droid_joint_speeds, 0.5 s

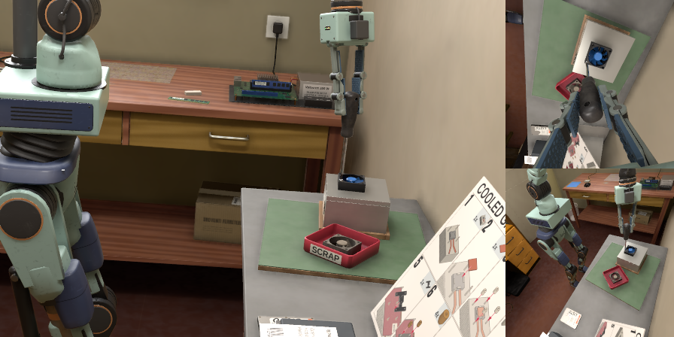R joints 7 32 7 89 -21 55 75, 596 -83 275, 10 -23 -97, 91 42 -1, 30. Torso joints 433. Base. Camera 226 -1705 708, 11 94 -34, 99 -8 8

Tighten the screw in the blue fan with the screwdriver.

[-0.22, 0.43, -0.39, -0.76, 0.41, 0.77, 1.73, 1.00, -0.001, 0.000, 0.000, 0.000]
